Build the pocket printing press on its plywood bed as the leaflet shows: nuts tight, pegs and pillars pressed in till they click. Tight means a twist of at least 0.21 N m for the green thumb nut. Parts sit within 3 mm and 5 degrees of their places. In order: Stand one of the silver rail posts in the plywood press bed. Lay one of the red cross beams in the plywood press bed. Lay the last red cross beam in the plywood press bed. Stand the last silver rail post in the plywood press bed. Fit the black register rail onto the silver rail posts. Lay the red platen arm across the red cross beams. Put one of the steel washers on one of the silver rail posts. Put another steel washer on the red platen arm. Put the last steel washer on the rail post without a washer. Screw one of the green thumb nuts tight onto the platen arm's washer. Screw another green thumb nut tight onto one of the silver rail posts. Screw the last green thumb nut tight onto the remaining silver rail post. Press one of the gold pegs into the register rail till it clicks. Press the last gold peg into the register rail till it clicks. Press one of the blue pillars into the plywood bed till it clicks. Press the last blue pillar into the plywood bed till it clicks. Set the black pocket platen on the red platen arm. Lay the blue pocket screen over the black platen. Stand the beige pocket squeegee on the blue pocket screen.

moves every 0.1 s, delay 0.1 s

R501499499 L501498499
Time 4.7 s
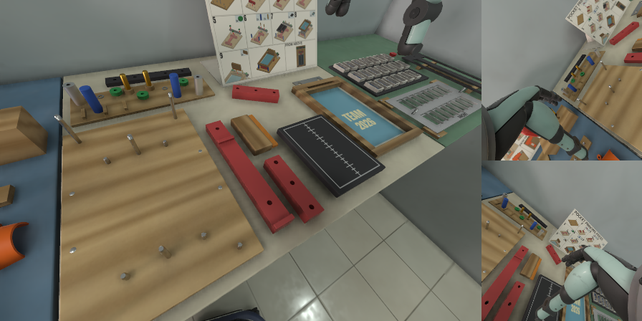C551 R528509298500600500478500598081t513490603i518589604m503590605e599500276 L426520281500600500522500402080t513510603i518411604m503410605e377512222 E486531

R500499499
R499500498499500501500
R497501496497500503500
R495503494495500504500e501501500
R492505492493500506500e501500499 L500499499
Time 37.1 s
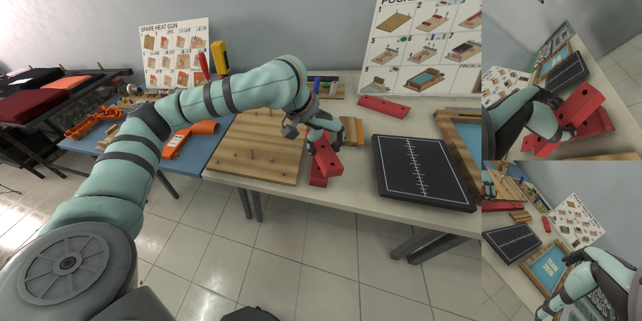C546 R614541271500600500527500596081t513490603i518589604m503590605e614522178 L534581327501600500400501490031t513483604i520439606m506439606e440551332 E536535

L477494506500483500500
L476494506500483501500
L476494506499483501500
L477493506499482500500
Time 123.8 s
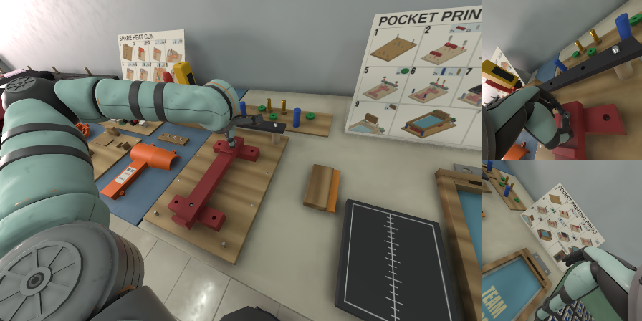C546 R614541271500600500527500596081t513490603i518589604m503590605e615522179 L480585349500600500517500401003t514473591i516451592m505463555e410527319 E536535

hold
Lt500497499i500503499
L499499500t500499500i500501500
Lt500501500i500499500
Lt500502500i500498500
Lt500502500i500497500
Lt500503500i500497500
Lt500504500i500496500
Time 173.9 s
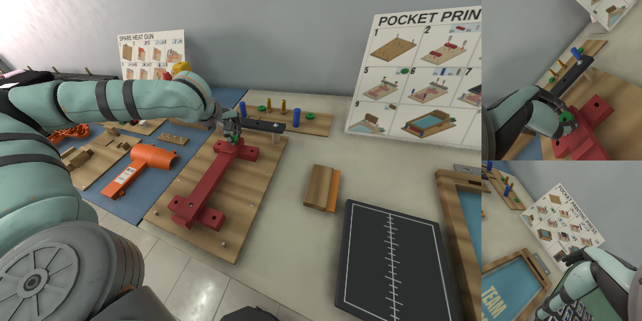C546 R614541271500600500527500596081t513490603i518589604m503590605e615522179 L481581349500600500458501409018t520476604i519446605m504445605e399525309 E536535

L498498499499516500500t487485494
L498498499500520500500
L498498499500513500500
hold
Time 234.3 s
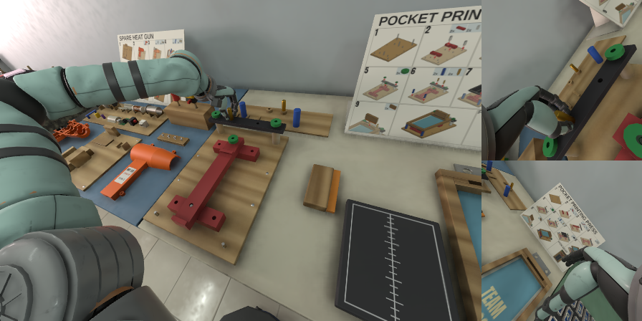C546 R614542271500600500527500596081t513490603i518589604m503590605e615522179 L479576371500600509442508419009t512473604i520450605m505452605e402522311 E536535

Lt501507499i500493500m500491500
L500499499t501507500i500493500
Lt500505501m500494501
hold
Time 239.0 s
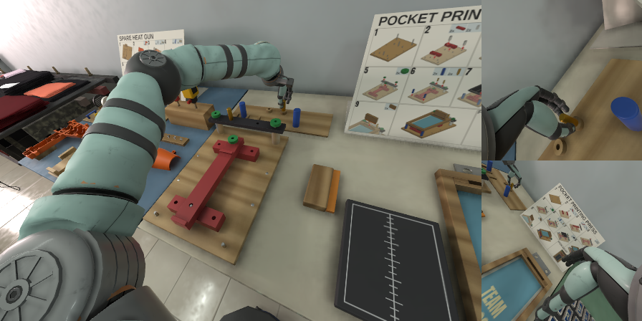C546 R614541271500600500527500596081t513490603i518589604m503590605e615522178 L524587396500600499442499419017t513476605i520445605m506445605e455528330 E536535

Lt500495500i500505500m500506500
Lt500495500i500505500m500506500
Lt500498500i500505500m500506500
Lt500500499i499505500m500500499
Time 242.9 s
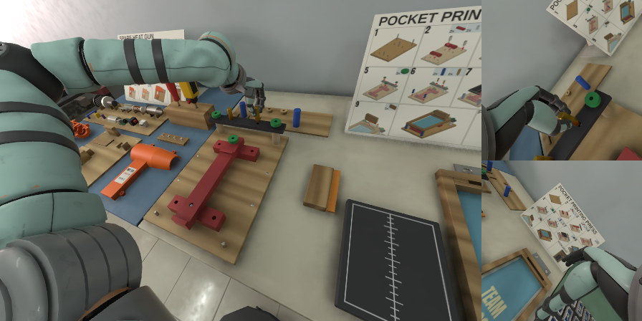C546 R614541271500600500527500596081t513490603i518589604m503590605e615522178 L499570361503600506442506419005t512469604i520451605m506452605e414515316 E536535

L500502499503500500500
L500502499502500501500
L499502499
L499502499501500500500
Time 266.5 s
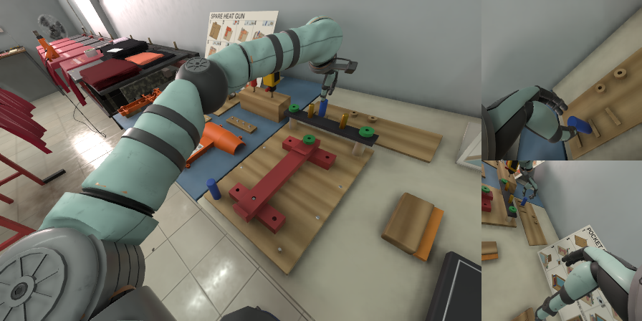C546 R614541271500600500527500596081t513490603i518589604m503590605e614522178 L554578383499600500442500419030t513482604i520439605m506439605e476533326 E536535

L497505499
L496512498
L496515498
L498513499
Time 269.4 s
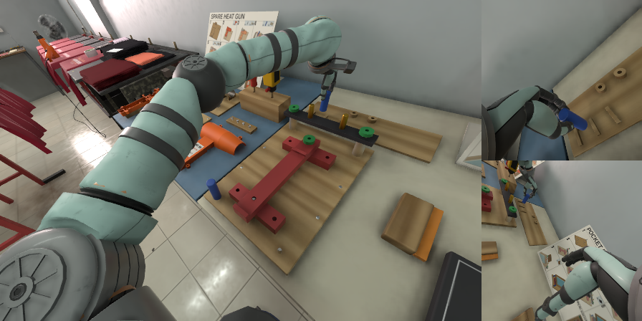C546 R614542271500600500527500596081t513490603i518589604m503590605e614522178 L554578383499600500442500419013t512473604i520445606m505450604e475532326 E536535

hold
L499486499
L498474498
L497467496500501499500
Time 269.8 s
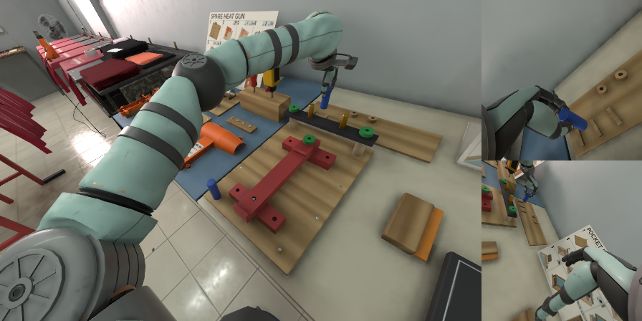C546 R614542271500600500527500596081t513490603i518589604m503590605e614522178 L554574383499600500442500419013t512473604i520446606m505450604e475531326 E536535

L495464493500504499500
L491467483500509500500
L487473474500514500500
L484477469499517500500t503483494i498513495e471488504
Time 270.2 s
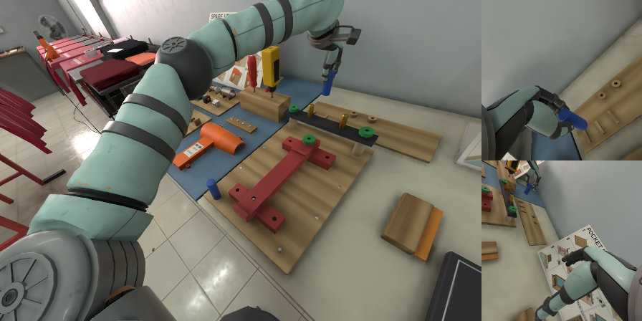C546 R614542271500600500527500596081t513490603i518589604m503590605e614522178 L551560378500600500434500425013t512473604i520446606m505450604e471525326 E536535

L483481468499518500500t503481493i498514495m500505498e472490503
L484486467499519500500t504479492i497515494m500506497
L484490467499519500500
L484495468498518500500
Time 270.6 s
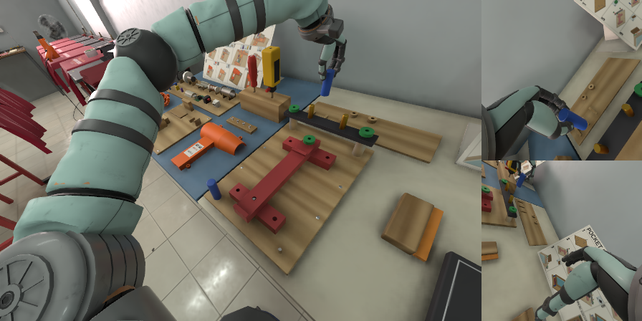C546 R614542271500600500527500596081t513490603i518589604m503590605e615522178 L545553364500600501416501445012t512473604i520446605m505450604e457520328 E536535

L484498468498518500500
L484500468499518500500
L484501468499519500500
L485503467498519500500
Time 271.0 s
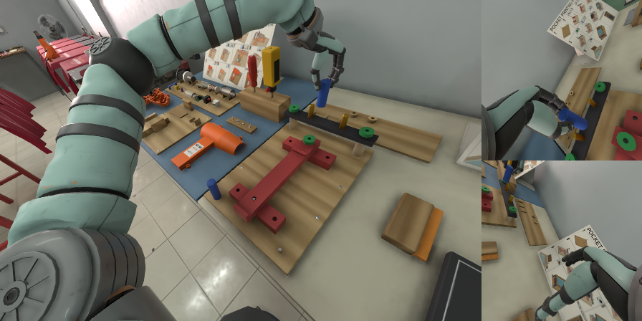C546 R614542271500600500527500596081t513490603i518589604m503590605e615522178 L538553350501600500405501470012t513473604i519445605m505450604e446521328 E536535

L485505467498518500500
L484506467498518500500
L484507468498519500500e488504499
L484508468499519500500
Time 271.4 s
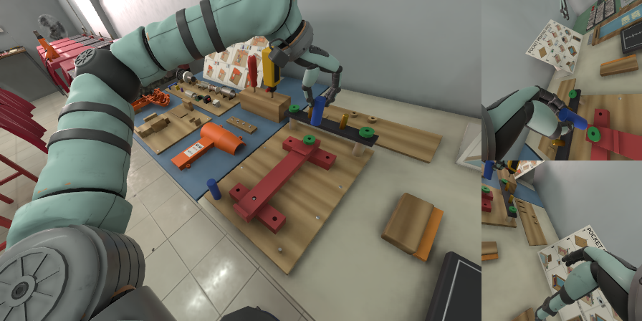C546 R614542271500600500527500596081t513490603i518589604m503590605e615522178 L532555336501600499400501497012t513473604i519445605m505450604e437524328 E536535

L485508468499518500500
L485507467499518501500
L484507467498519501500
L484507468498519500500t502479492m500505498
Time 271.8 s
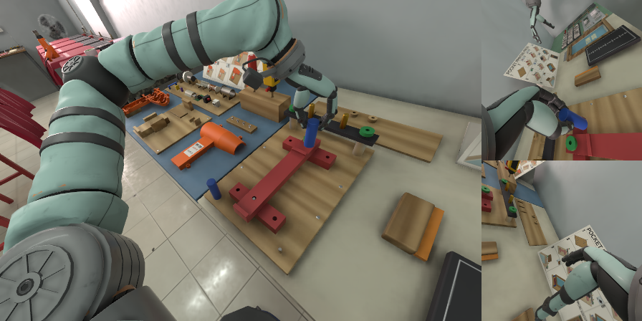C546 R614541271500600500527500596081t513490603i518589604m503590605e615522178 L525559323500600499403501524012t513473604i519445605m505450604e431525327 E536535

L485508468499518500500
L485508467499518500500
L485507467499518500500
L485507468499519500500
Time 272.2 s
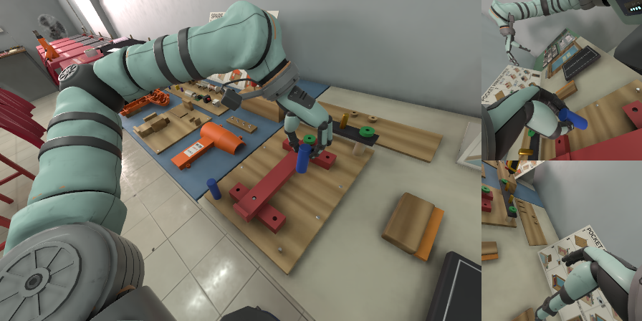C546 R614541271500600500527500596081t513490603i518589604m503590605e615522178 L519562309500600498413501550012t512473604i519445605m505450604e428527327 E536535

L484508468498519501500
L484508467498518501500e501502502
L485507467499518500500
L485507467499519500500
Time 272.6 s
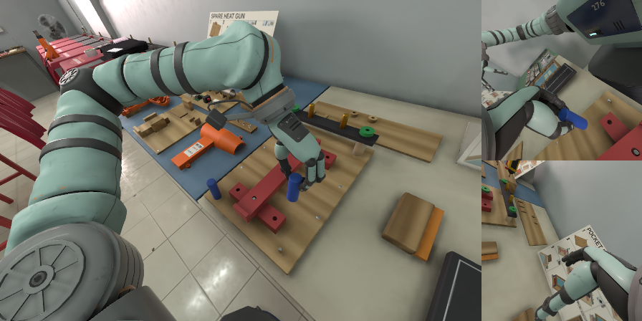C546 R614541271500600500527500596081t513490603i518589604m503590605e615522178 L513566297500600497428502569012t512473604i519445605m505450604e426529327 E536535

L485508467499519500500
L485511469499517500500
L486514472499516500500
L491518481499511500500
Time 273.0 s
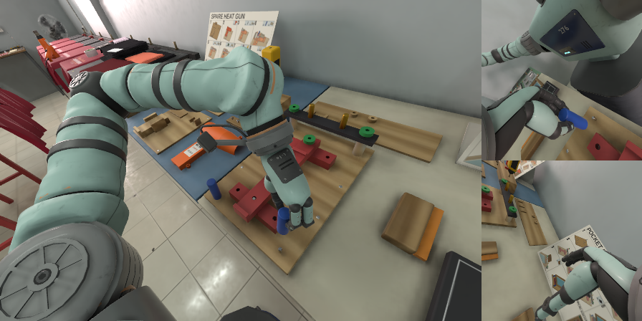C546 R614541271500600500527500596081t513490603i518589604m503590605e615522179 L506571282499600497452502587012t512473604i519445605m505450604e428531328 E536535

L496520491499505500500
L498514496t502483494i499515495m500503499
L498506498t502486496i499513496m500501500
L499501499
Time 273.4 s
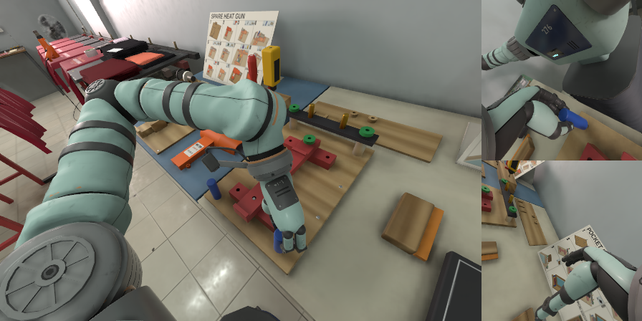C546 R614541271500600500527500596081t513490603i518589604m503590605e615522178 L504578278499600496458503591012t512473604i521446605m505450604e430536330 E536535

Lm500502499
L499499500
hold
hold
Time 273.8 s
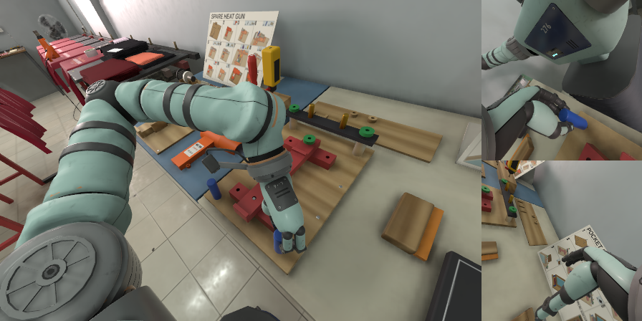C546 R614541271500600500527500596081t513490603i518589604m503590605e615522179 L504578278499600496458503591013t512473604i521446605m505450604e430536330 E536535

hold
hold
hold
L500499499t504485495
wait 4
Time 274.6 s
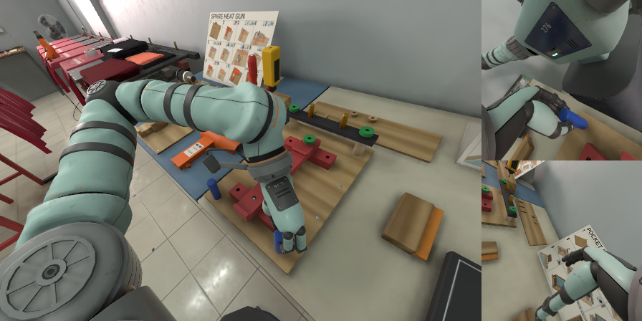C546 R614541271500600500527500596081t513490603i518589604m503590605e615522179 L504579278499600496458503591013t512473604i521446606m505450604e430536330 E536535

L499499498501500499500
L499500498
L498502499
L499503499
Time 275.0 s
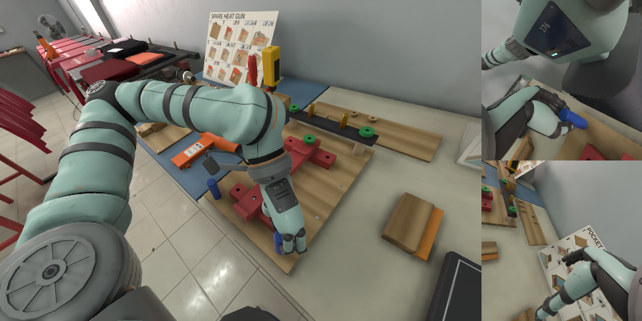C546 R614541271500600500527500596081t513490603i518589604m503590605e615522179 L504579278500600497458503591013t512473604i521446606m505450604e430536330 E536535

hold
L499500499t504485495i497514495m500501500
hold
hold
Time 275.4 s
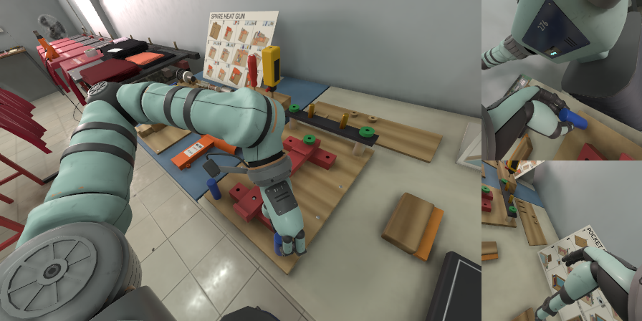C546 R614541271500600500527500596081t513490603i518589604m503590605e615522179 L504580278500600497458503591013t513473604i521446606m505450605e430537330 E536535

hold
L499501500
L499504499500500499500
L499505499
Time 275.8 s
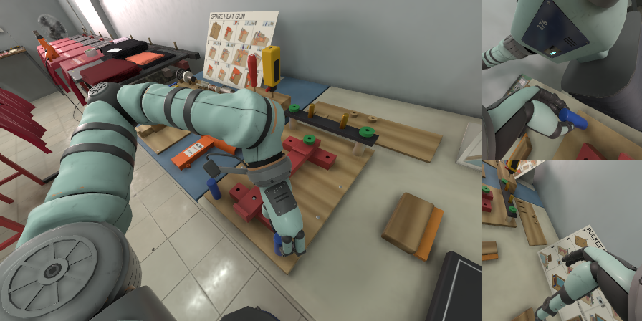C546 R614541271500600500527500596081t513490603i518589604m503590605e615522179 L504581278500600497458503591013t513474604i520446606m505450605e430537330 E536535

L499504500
L499504499
L499504499
L499505499m500502499
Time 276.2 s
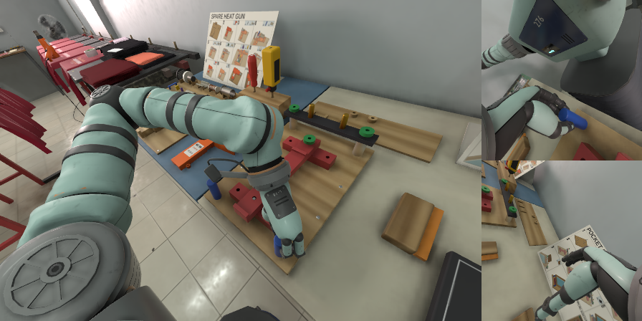C546 R614541271500600500527500596081t513490603i518589604m503590605e615522179 L504583278501600497458503591013t513473604i520446605m505450605e430539330 E536535

L500506500t504482493i497515494m500503499
L499507500t504480492i497516494
L499507500t504479492i497516494m500503499
Lt503479492i498513497m500507497
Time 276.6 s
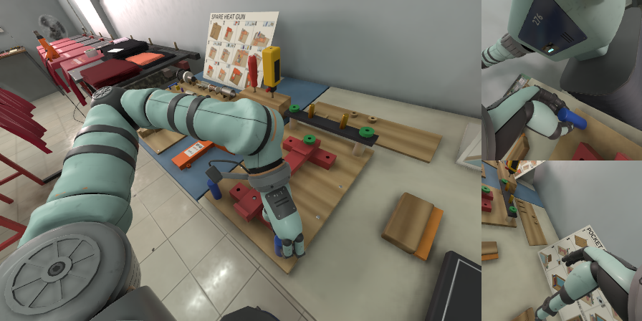C546 R614542271500600500527500596081t513490603i518589604m503590605e615522179 L504584278501600497458503591012t512473604i520446605m505451604e430539330 E536535

hold
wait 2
L499502499
L499498499
L499496499
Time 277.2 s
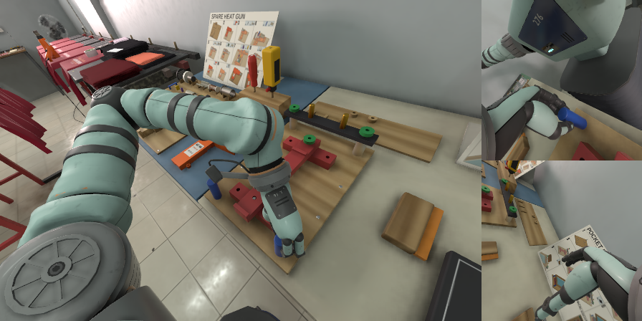C546 R614542271500600500527500596081t513490603i518589604m503590605e615522179 L504584278501600497458503591012t512473604i520445606m505451604e430539330 E536535

L499496499
Lt501486495i499511496m500504497
Lt502484494i498512496m500505497
Lt502481493i498513495m500506496
Lt502479492i497514495m499507496
Li498514495 E498500
E481498
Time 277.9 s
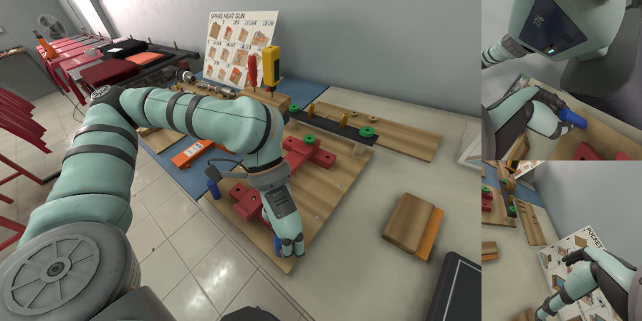C546 R614541271500600500527500596081t513490603i518589604m503590605e615522178 L504583278501600497458503591012t513473604i521445606m505450604e430539330 E536535

Lm500506497 E452496
E420493
E400491
E400491
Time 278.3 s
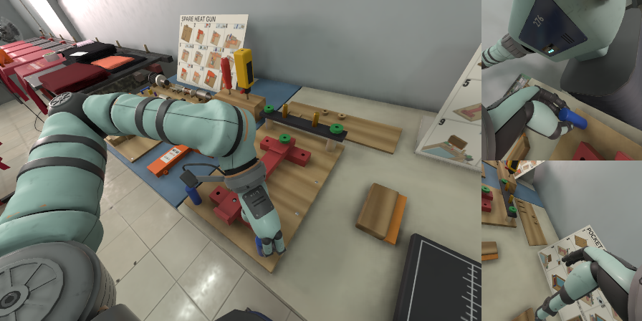C547 R605541289500600500511500599081t513490603i518589604m503590605e621522198 L496583278501600497444503583011t512473604i521445606m504451603e414539317 E527534

E421493
hold
hold
hold
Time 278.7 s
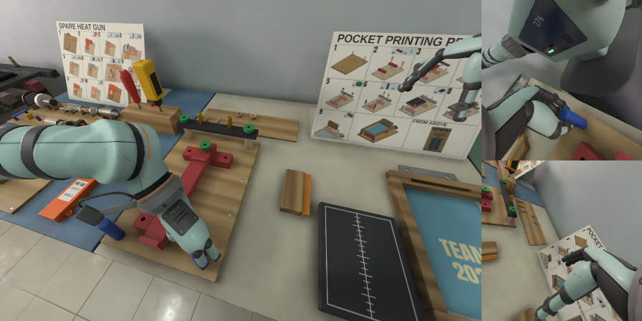C547 R577541322500600500475500597081t513490603i518589604m503590605e623522242 L478583273502600498419503558012t512473604i521446606m504451603e387539281 E506532

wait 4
L500498498
L500499498t502484494i497511496m500504498
L500500498t501494498i499504499m500501499
Lt500501500i500499500m500499500
L500499499t500501500i501499500m500498500
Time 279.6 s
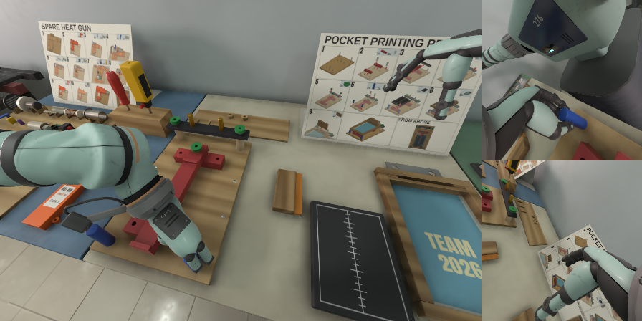C547 R574541323500600500473500596081t513490603i518589604m503590605e623522245 L477583272502600498417503556013t512474604i521445606m504451603e386539279 E504532

Lt500501500i500498500m500498500
Lt500501500i500497500m500497500
Lt500505500i500495500m500494501
Lt501509500i499494499m500491501
Lt501507500m501492501
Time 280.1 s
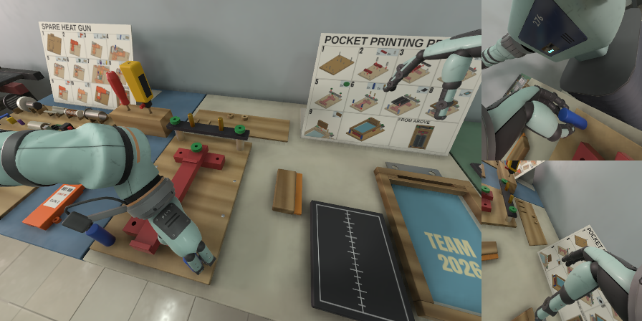C547 R574541323500600500473500596081t513490603i518589604m503590605e623522245 L477583273502600498417503556022t512478604i521440606m504445604e386539279 E504532

Li499498500m501495501
L500497499e500496500
L500487499
L499476499i500501500m500499500
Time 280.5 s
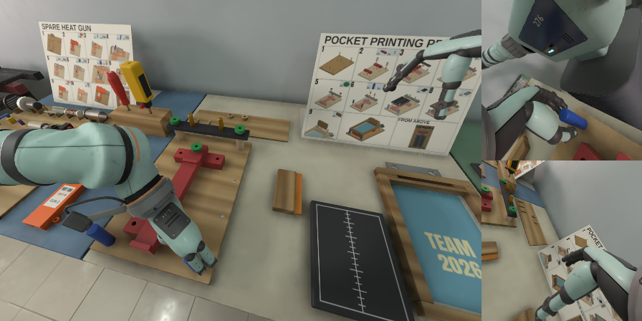C547 R574541323500600500473500596081t513490603i518589604m503590605e623522245 L477583273502600498417503556032t513483604i520437605m505439605e386538279 E504532

L499473499
L500476499
L500486498
L500495499
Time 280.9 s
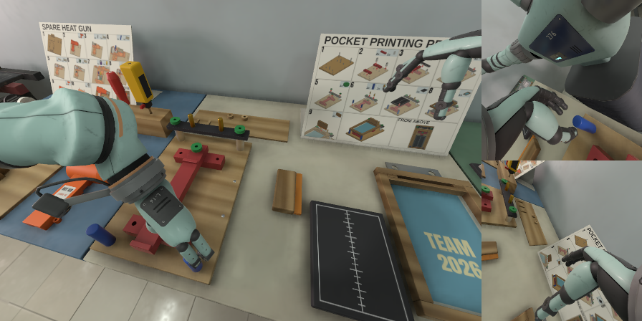C547 R574542324500600500473500596081t513490603i518589604m503590605e623522245 L477572273502600498417503556033t513484604i520438605m505438605e386533278 E504532

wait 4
Ri501500500m501500500
Ri502500500
Rm502500500
hold
hold
hold
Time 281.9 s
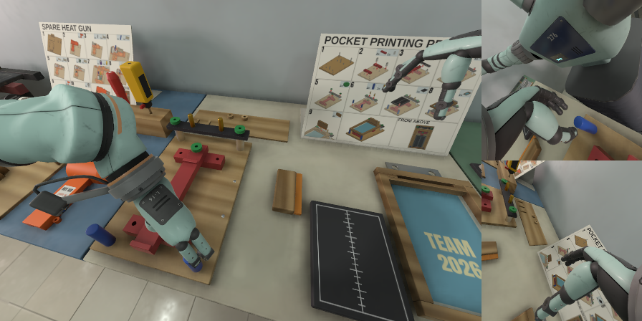C547 R574542324500600500473500596081t513490603i520589604m506590605e623522245 L477572273502600498417503556033t513484604i520438605m505438605e387533278 E504532

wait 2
B495494504
B488483511
B480472519
B473463525
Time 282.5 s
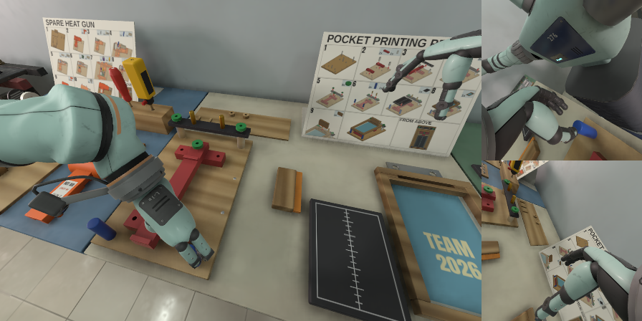C547 R575541323501600500473501596081t513490603i520589604m506590605e624522243 L477572272503600497417504556033t513484604i520438605m505438605e388532276 E504532

B468456529
B467453531
B467453531
B469457528
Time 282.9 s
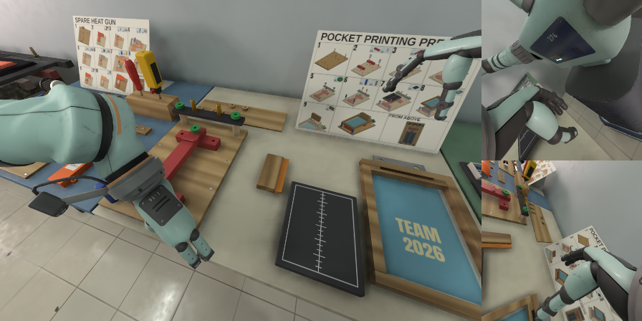C547 R574541323500600500473500596081t513490603i520589604m506590605e623522245 L477572273502600498417503556033t513484604i520438605m505438605e387533278 E504532

B474463524
B480472518
B488484511
hold
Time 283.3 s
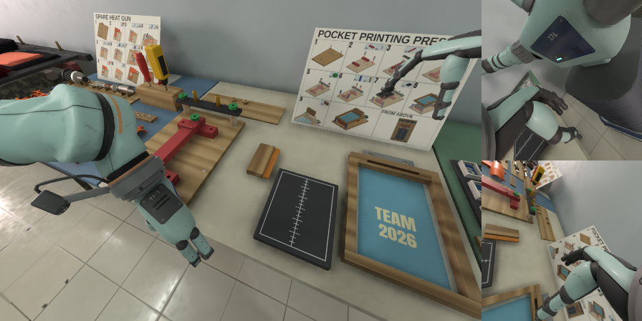C547 R574542324500600500473500596081t513490603i520589604m506590605e620522247 L476572273502600498417503556033t513484604i520438605m505438605e385533280 E504532

hold
hold
hold
hold
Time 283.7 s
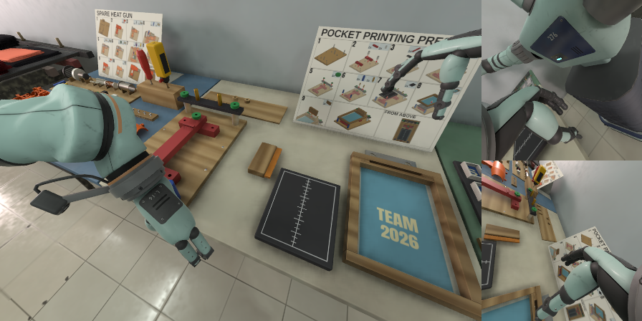C547 R574542324500600500473500596081t513490603i520589604m506590605e623522245 L477572273502600497417503556033t513484604i520438605m505438605e387533277 E504532

hold
hold
hold
hold
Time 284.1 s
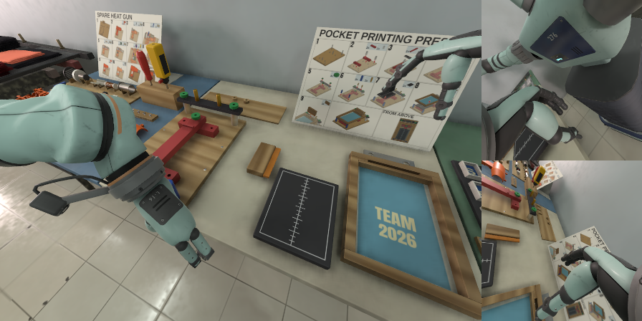C547 R574542324500600500473500596081t513490603i520589604m506590605e622522245 L477572273502600498417503556033t513484604i520438605m505438605e386533278 E504532

hold
R496502494500496500500t500504501i500493501m500495500 L505500504500497500500t500505501i500495500m500495501
R492507489500491500500t500509501i500487501m500490500 L510501509500495500500t500510501i500490500m500490501
R489512485500486500500t500512501i500486501m500488500 L512502512500493500500t500509500m500491500
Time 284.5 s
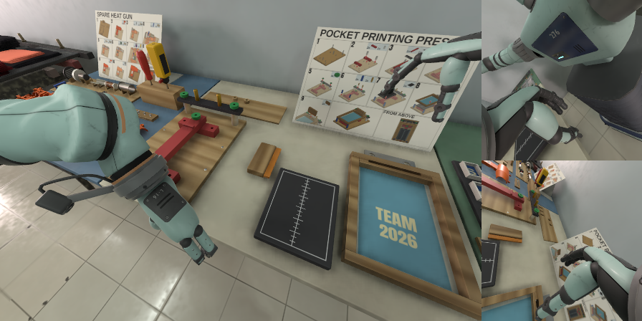C547 R574542323500600500471500596081t513491604i520587605m506589605e623522244 L478573274502600498416503555035t513485604i520437606m505437605e387533279 E504532

R487514482500483500500t500513500i500495500m500488500 L513503515501492500500
R486515480500483500500t500504500i500496500m500495500 L516504518501491500500
R485516480500482500500t500504500i500497500m500495500 L518504519500490500500
R485515480500482500500t500510500i500495500m500495500 L518505520500489500500
